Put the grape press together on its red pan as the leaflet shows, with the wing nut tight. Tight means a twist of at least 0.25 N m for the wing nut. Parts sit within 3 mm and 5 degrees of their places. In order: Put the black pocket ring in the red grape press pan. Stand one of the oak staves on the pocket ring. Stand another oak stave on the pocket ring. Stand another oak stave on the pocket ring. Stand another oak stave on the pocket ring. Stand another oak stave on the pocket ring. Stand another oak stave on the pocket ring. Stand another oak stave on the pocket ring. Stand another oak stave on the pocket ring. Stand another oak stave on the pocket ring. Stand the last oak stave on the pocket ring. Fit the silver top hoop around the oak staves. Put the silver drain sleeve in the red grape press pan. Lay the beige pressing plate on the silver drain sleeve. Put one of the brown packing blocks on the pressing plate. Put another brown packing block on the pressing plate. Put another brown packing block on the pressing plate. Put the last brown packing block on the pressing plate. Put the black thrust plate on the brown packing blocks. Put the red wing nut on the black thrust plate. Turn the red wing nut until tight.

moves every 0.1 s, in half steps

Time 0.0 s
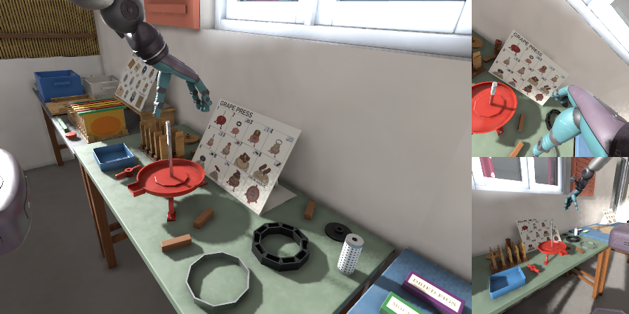C527 R467553414500600500579500561096t515488623i521606624m504606625r487607622l472604602e388457346

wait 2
Ri501500500r500489501l500498501
Ri502500500m501500500r500458494l502476507
Rm502500500r502436467l506446496
Rm502500500r503448447l507438468
Ri501500500r502475456l504461454
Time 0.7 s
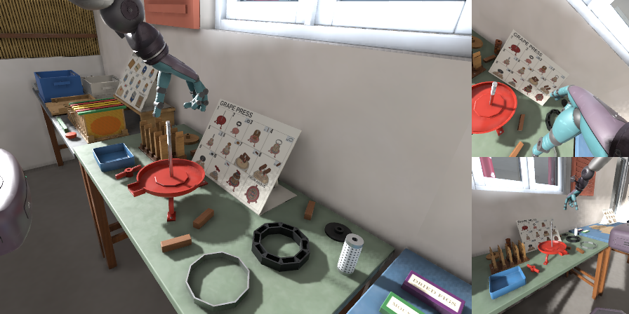C527 R467553414500600500579500561096t515488623i523606624m506606625r489543592l477551599e388457346

Rl502488462
hold
Rr500501495l501500494
R503492497500498500500r500500498l500500498
R510482494500496498500r500500498
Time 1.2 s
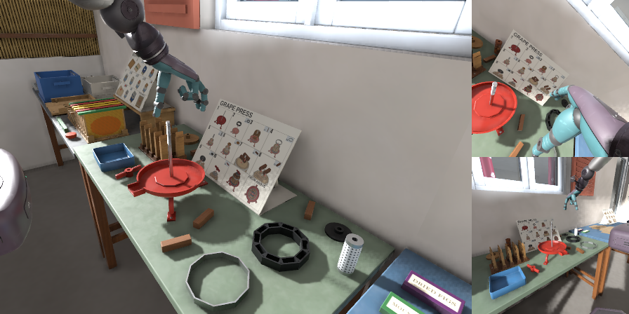C527 R467553414500600500579500561096t515488623i524605624m506606625r490540568l479539560e388457346

R523490487502490498500r500500498
R538514477503482497500t500501500i500499500m500499500r500501498
R552542468505476497500t500512501i500485501m500488500
R561560464505474495500i500485501
R568566461506474493500t500514501i500487500m500488500e581510524
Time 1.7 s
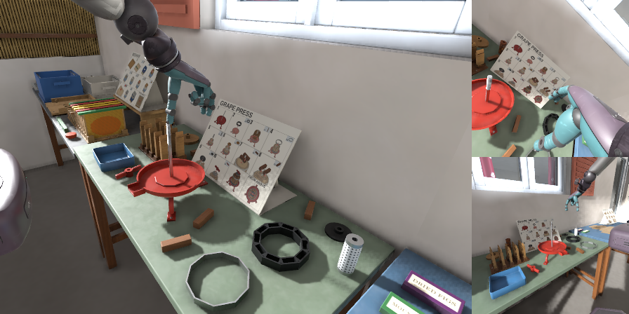C527 R474556410501600502571498570083t515497624i524593626m506597625r490540566l478539560e393457349

R572574460508470491500t500511500i500489500m500488500e602516512
R579580456510468492500t500512500i500488500m500488500
R586588453510464492500t500513500i500488500m500488500
R593594449512460492500t500512500i500488500m500488500
R598602444512456492500t500510500i500493500m500488500
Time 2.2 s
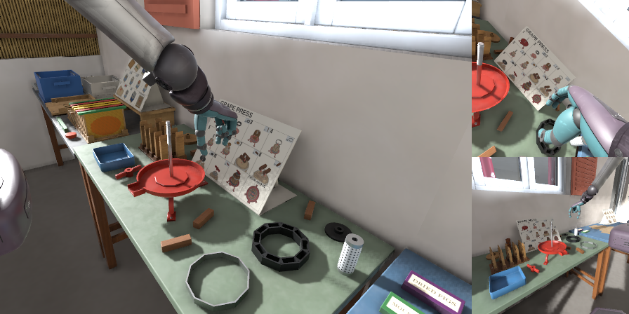C527 R490573401504600508553491584048t515515624i524576625m506580625r490540566l478539560e417463350

R603606440514456493500t500509500i500495500m500490500
R605608441514454493500t500502500i500496500m500495500
R605610441514454493500t500503500i500497500m500497500
R605612441513454495500t500501500i500499500
R603612440513456497500t500507499i500497499m500496499r500500498l501500499
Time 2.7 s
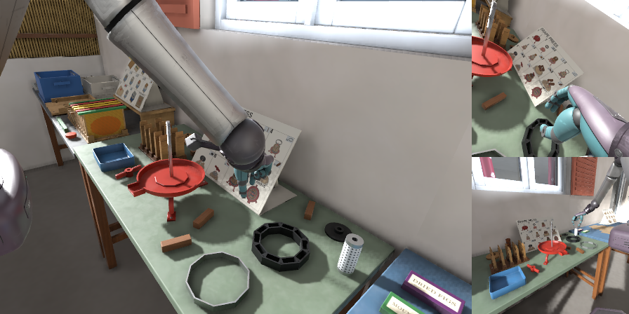C527 R512595390504598519523481595032t515522625i524569625m506570625r490540566l478539560e449484342

R603610440513456497500t500501500i500499500m500499500r500500499l501500500
R601608442513458499500t500501500i500500501e601678477
R596604445513460499500i500501500m500502500r500500501e586690482
R582596452510464500500i500501500
R570588460508470500500
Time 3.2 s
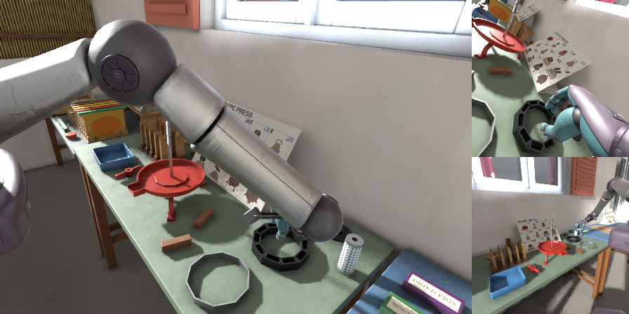C527 R532616379498596528495472596030t515524624i524569625m506569625r490540566l479539560e470519337

R554580469506476499500
R535576479504484499500
R517564487
R505540495
hold
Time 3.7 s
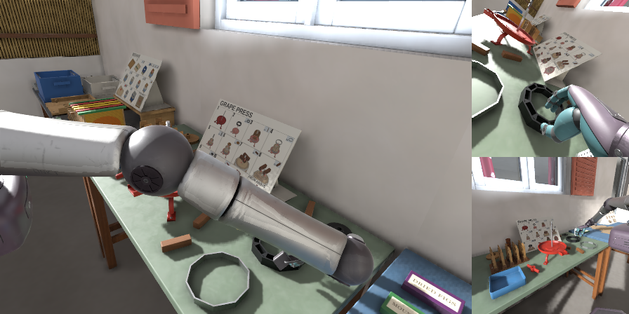C527 R539631375494595530484469594030t515524624i524569625m506570625r490540566l479539560e473548337

R500504500
hold
hold
hold
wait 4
R498514500
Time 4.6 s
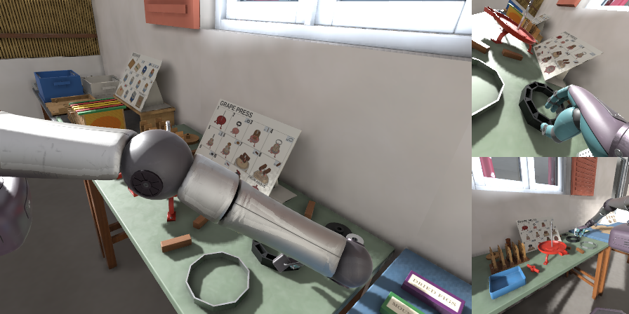C527 R539632375495595530484469594030t515524624i524569625m506570625r490540566l479539560e473549337

R498530500
R498540500
R498540500
R498526500
R498514500
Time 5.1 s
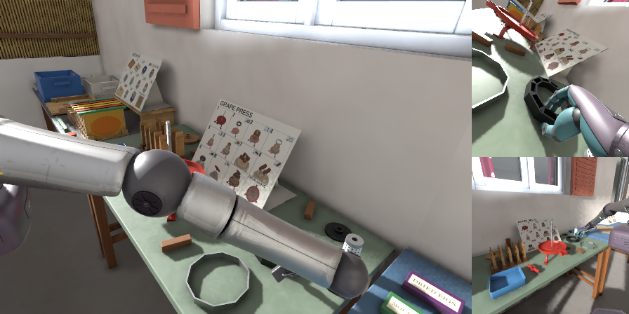C527 R539638375495595530484469594029t515525624i524569625m506570625r490540566l479539560e472557337

hold
Rt500504500i500495500m500496500
hold
Ri500495500m500496500
Rt500503500i500499499m500496500
Rt500498500m500498500
Rt500508498i499494499m500496499r500500499l500500499
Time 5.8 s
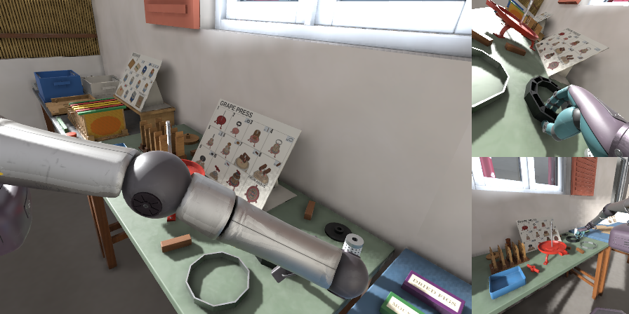C527 R539638375495595530484470594021t515529624i524566625m506565626r490540566l479539560e472558337

Rt501519494i498488497m500491496r500500497l500500497
Rt503528489i498484495m500487494
Rt503526490r500500497
Rt503526490i498485495m499487495r500500497l501501497
R498496500
R498468500r500500497
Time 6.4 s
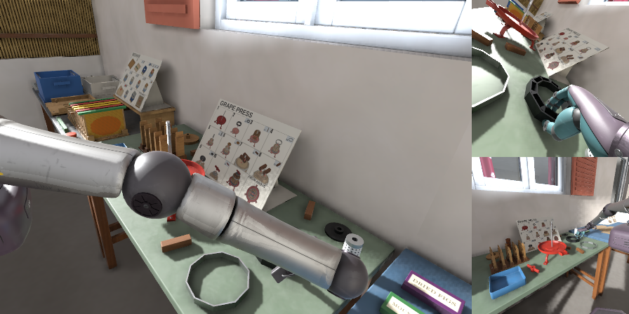C527 R539639375495595530484470594017t515532623i523564625m506564625r490540561l479540555e472558337

R498436500r500500497l500500498
R500400500
R498378500m500487494r500501497l500500498
R493366503i498483494m500485492l500501498
R488362508e491380504
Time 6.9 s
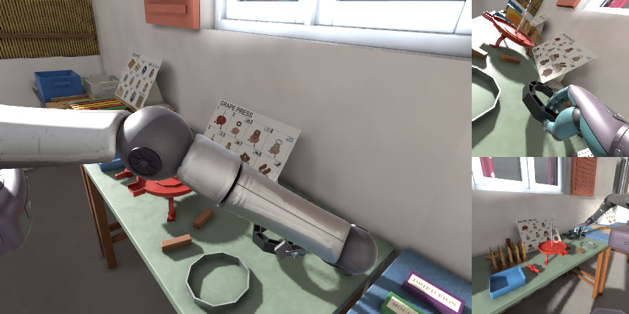C527 R539622375495596529484471594019t515532623i524565626m507566627r490541558l479540552e473538336

R479366514504496501500
R469368522504494501500r500501499l500501499
R456374533504492501500
R444378543504490501500
R429390554504486501500t504524491m498483491r499502499
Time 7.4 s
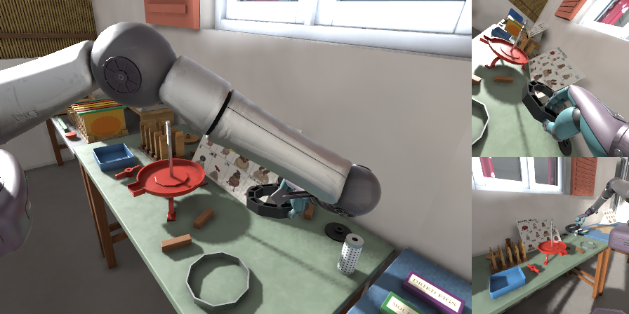C527 R533597380494596529480470593019t515532623i524565626m507566627r490542556l478542551e468514339

R417398562504484501500
R407410570504482501500
R401416577503482503500e448410534
R397422578503480503500
R394424581503480503500
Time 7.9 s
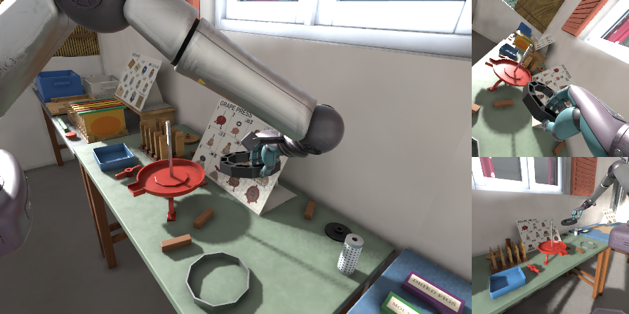C527 R515579394491596528469470590019t515532623i524565626m506566626r490543556l478542551e457493345

R394426581504480501500
R394426581504480501500
R394426581503480503500
R395426579502480502500
R395428579502480502500
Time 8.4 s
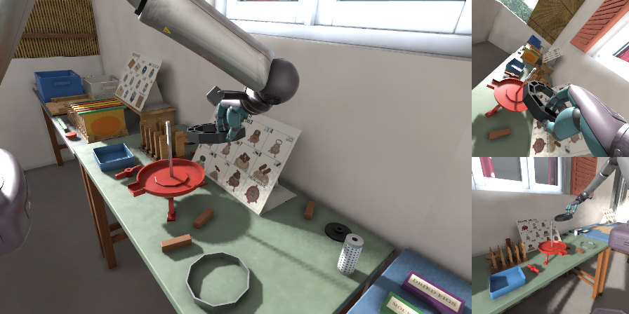C527 R494565411487596527457470585019t515532623i524565626m506566626r490543556l478542551e444480351

R395428579504480501500e441454528
R395426579503480503500
R395426579503480503500t505524491
R397432580503480503500
R400444576503480503500
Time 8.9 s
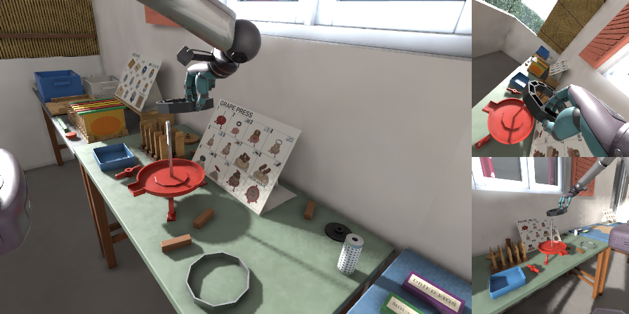C527 R473551428483596524446471579019t516532623i524566626m506566626r490543556l478542551e432471356

R414482565504484501500
R434522549503488503500
R459568528503492503500
R481594514
R491610502
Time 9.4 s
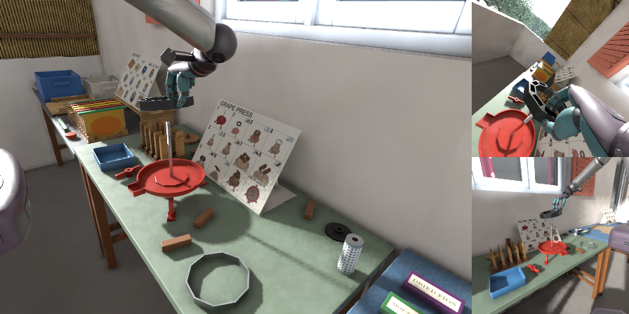C527 R460557438481595523439470574019t516532623i524566626m506565626r490543556l478542551e432472360

R498616500
R498618498
R498618498e556554524
R498616498
R498616498
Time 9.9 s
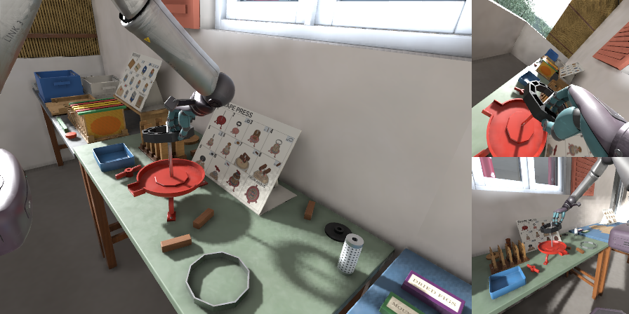C527 R460582438481595523439470573019t517532623i524566626m506565626r490543556l478542551e443482365

R498616498502500500500
R498614498
R498604498t502524492m499483491
R498588498
R499556496e527542510
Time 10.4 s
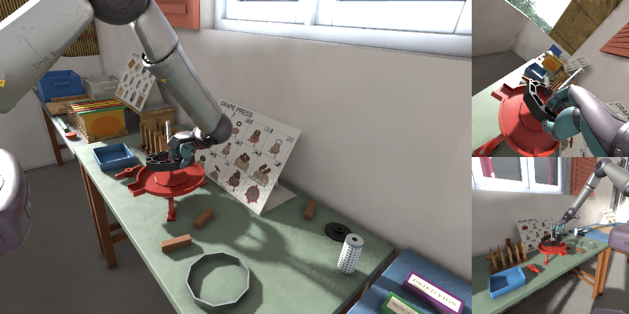C527 R460605438481596523439470573019t516531624i524565626m505565626r490543556l478542551e454495369

hold
hold
hold
R498494498503500503500
hold
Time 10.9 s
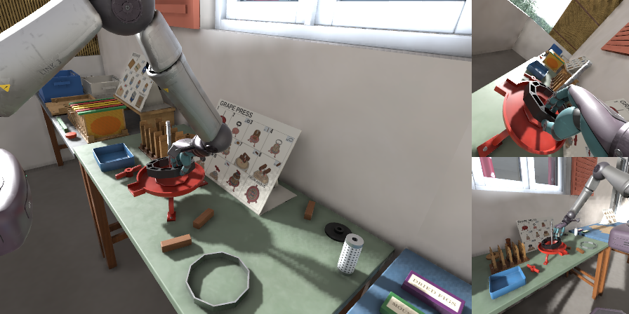C527 R460609438481596523439470573019t516531624i524565626m505565626r490543556l478542551e455498370

R498502498505500503500
R500518498505498503500
R501528496507498504500
R501532496505498505500t502525491
R501526494
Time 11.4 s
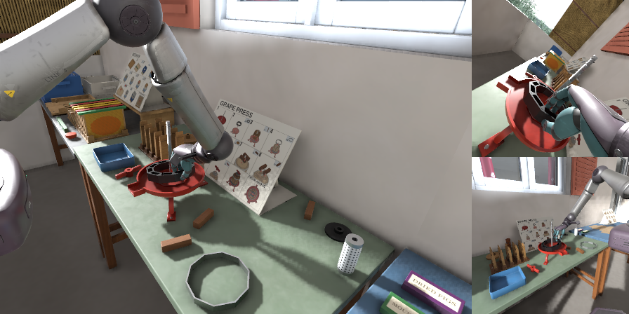C527 R460614438479595524439468572019t516531624i524565626m505565626r490543556l478542551e457502370

R504522493
R504520493
R504518493504500501500
R503516495504500501500
R503516495503500503500
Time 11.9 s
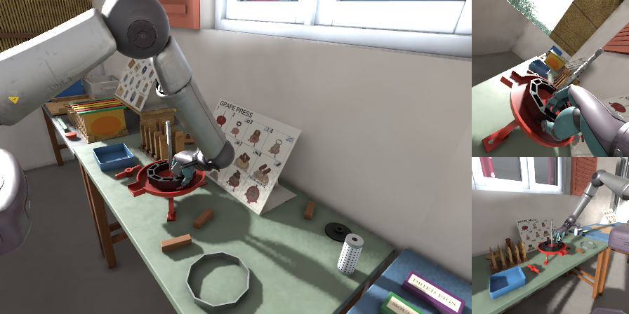C527 R461619437479594525439467572018t516530624i524564625m505563625r490543556l478542551e460506370

R501512496503500503500t501526490i498485495m501486492
hold
R498502498
hold
R498498498
hold
R498500498498500500500t501521493i498490497m499490496
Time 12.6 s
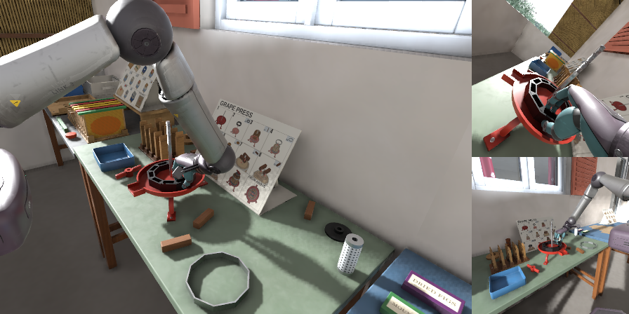C527 R461620437478594526439465571018t516530624i524563625m507563624r490543556l478542551e461508369

Rt500507498i499497499m500497499
Rt500499500i500501500m500501500
Rt500497500i500503500m500503500
Rt500495500i500505500m500505500
Rt500494500i500506500m500506500r500498504l500498504
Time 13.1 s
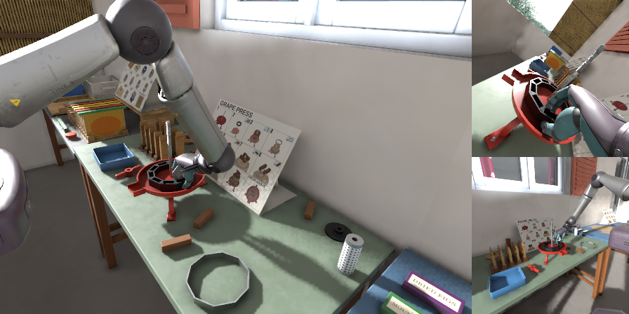C527 R461620437478594525439466572024t516527624i524566625m507566625r490543556l478542551e461508370

Ri500504500m500504500r500499504l500499503
Rt499495500r500498507l501498506
Rm500500501r500500504
Rt499495501r500500504l500500503
Rt499495501r500500502l500500502
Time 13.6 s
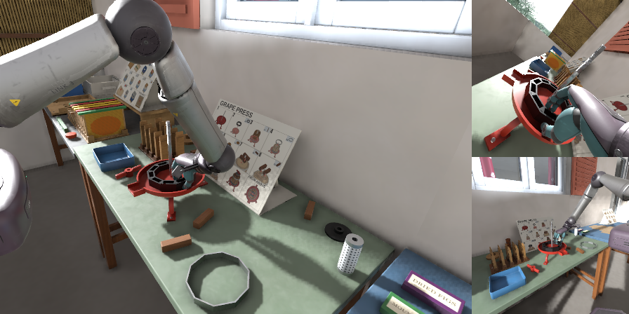C527 R461620437478594525439466572030t515525624i524570625m507570625r490541563l478539557e461508370

Rr500500502
hold
Rr500500501l501500501
Rt499495501r500499501
R498486500
R498460500r500499501l500500501
R498422500e471440492
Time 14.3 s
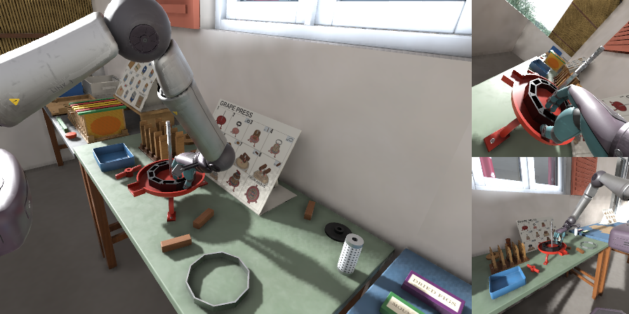C527 R461619437478594525439466572034t515521625i524570625m507570626r490540566l479539559e460507369

R498386498t500501500e456416486
R498362498t500508500i500495500m500494500e443404481
R498350498e436402476
R498344498t500508500i500495500m500494500e430406473
R498344500t501505499m499498499e428412472
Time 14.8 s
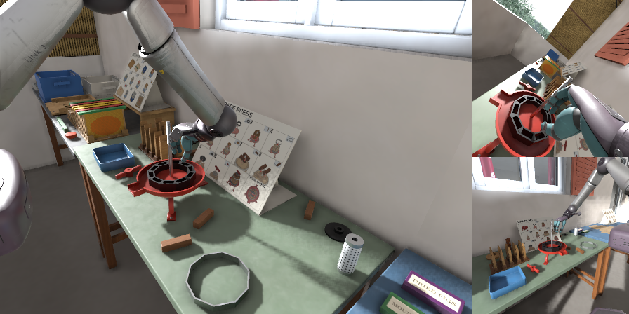C527 R461592437478594526439466572022t515528625i524565625m507564626r490540566l478539560e449488365

R492352510498500498500t501511497i499495499m499495498r500500498l500500498e427422480
R483364529493500494500t500502500i500498500m500499500r500501500l501500500
R471392559486500487500t500499500r500500501
R458426591478502481500r500500501
R450458610474502478500
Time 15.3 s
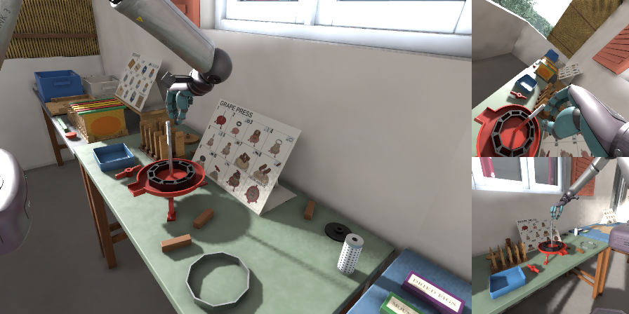C527 R458567444484597520437475574016t515531624i524563625m507562625r490540566l479539560e435475365

R449482614474504478500
R456494597478502481500
R468500571485502484500
R480500543490502490500
R489498520
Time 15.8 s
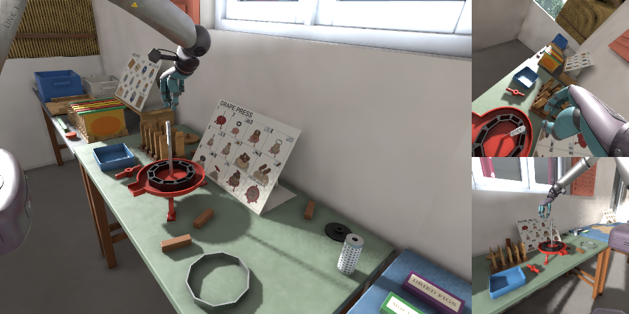C527 R451566462496600505437494577017t515531624i524563625m507563625r490540566l479539560e428475377

R494498507
hold
hold
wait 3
R501500496
hold
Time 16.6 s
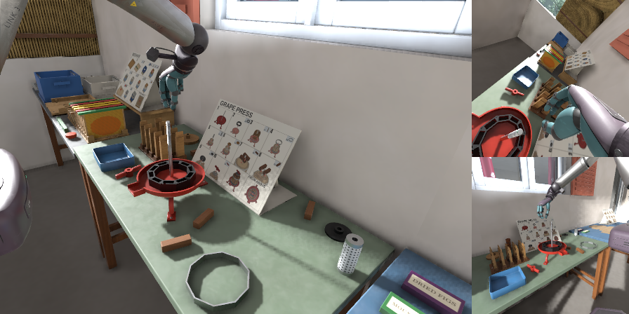C527 R450566463497600504437495577017t515531624i524563625m507563625r490540566l479539560e427475378

hold
hold
B500501500
B502508500
B505522500
B508537500
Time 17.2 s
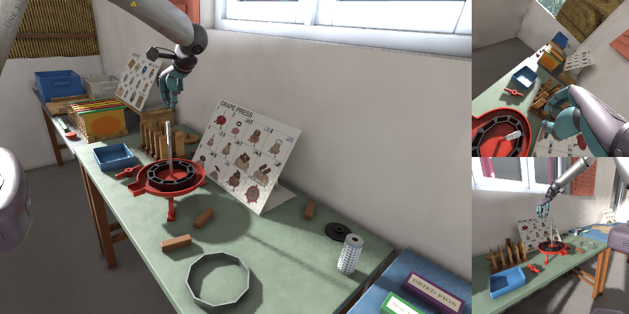C527 R449565466497600504437495578017t515531624i524563625m507563625r490540566l479539560e426475381

R495500503 B510549500
B512556500
B512558500
B511555500
B510547500
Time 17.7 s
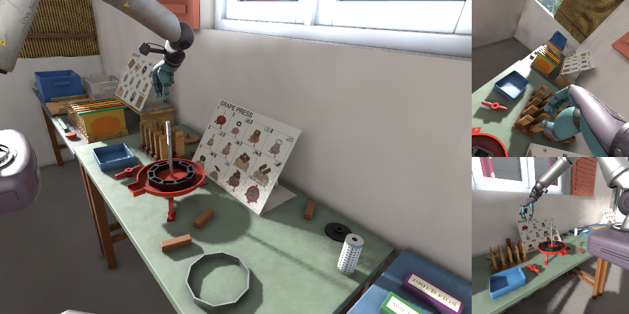C527 R436566492497600504437495577017t515531624i524563625m507563625r490540566l479539560e413475407

B507534500
B504519500
hold
hold
hold
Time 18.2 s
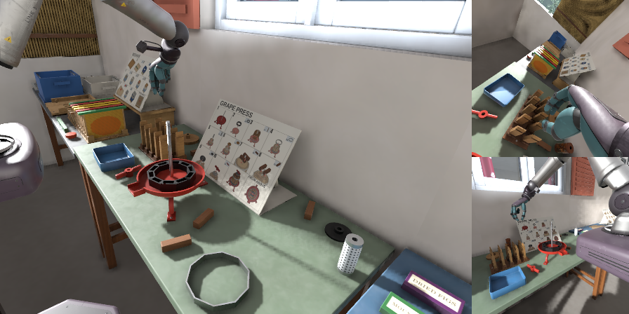C527 R432565501497600504437495577017t515531624i524563625m507563625r490540566l479539560e409475415

hold
hold
hold
hold
R500512498
R502526500
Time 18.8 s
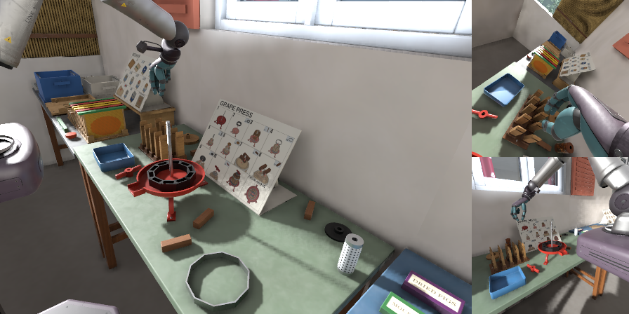C527 R432566501497600504437495577017t515531624i524563625m507563625r490540566l479539560e409475415

R502550500
R502570500
R500584500
R498590498
R498590498500500500500
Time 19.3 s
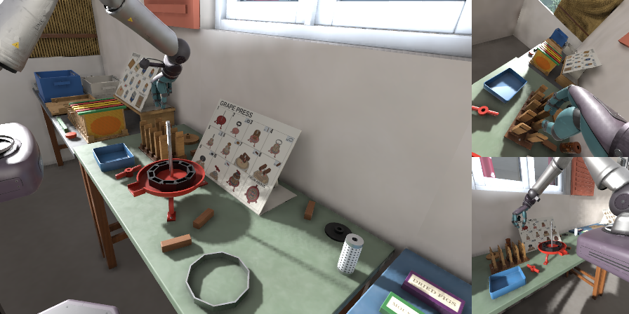C527 R432579501497600504437495577017t515531624i524563625m507563625r490540566l479539560e414481419

R498590498
R498590498
R498588498
R498584498e527544524
R500574498
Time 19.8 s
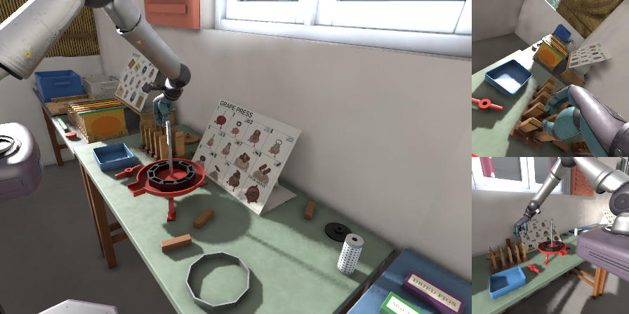C527 R432598501497600504437495578017t515531624i524563625m507563625r490540566l479539560e421489423

R500550498
hold
R498508498
hold
hold
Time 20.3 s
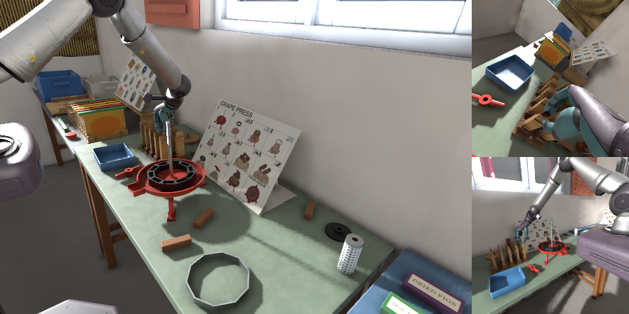C527 R432604501497600504437495577017t515531624i524563625m507563625r490540566l479539560e423493425

hold
R498510498
R498522498
R498532498
R500532498t500504500i500495500m500495500
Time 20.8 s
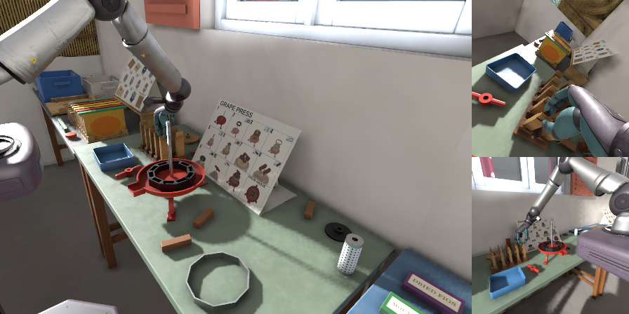C527 R432608501497600504437495578017t515531624i524563625m507562625r490540566l479539560e424495426

hold
R500510498t500504500i500494500m500494500
Rt500504500i500494500m500494500
R498500498498500500500i500494500m500494500
Rt500504501i500494500m500494500
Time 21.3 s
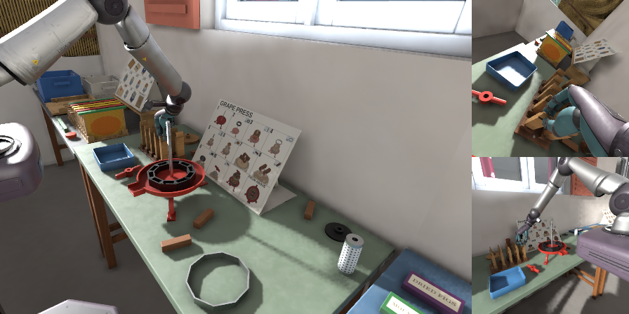C527 R432610501497600503437495578004t515535625i524554626m507554626r490540566l479539560e425497426

Rt500507498i499497498m499497498r500500499l500500499
Rt502517494i498494497m499494496r500500497l500500497
R498496498t503524489i497491495m499491494
R498470498t503522490r500500497
R501440496t502522491i497487495m499488494r500500497l501500498
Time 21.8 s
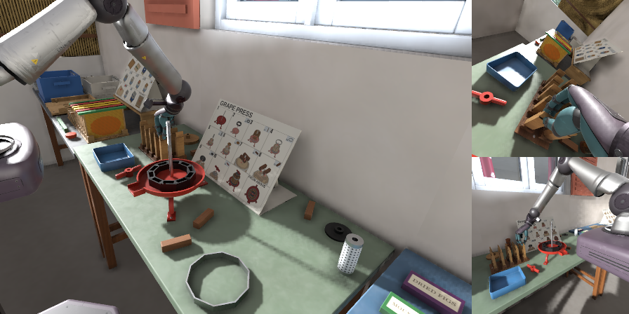C527 R432608501497600503437496578002t515537624i523554625m507554625r490540563l479539557e424496426

R512410490500502500500l501501498
R531398480500506502500r500500497l501501498
R565410463499512504500i498488495r500500497l500500498
R595430447499520504500e503474460
R621454432497524505500r500501497l500500498
